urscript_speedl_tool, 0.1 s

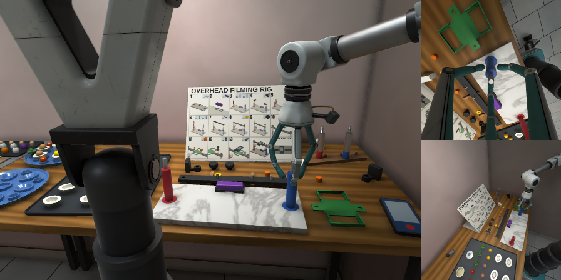R 194 346 619, 0 100 0, -92 0 -39, 34, tips 0 -23 200, 20 12 200, -20 12 200. Base. Camera 1253, -2 35 93, 100 5 0

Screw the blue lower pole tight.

speedl(in_tool([0.003, -0.006, 0.001, 0.00, 0.00, -1.93]), a=5)
rq_move(204)
set_thumb([0.000, 0.000, 0.000])
set_index([0.000, 0.000, 0.000])
set_middle([0.000, 0.000, 0.000])
set_base([0.000, 0.000, 0.00])
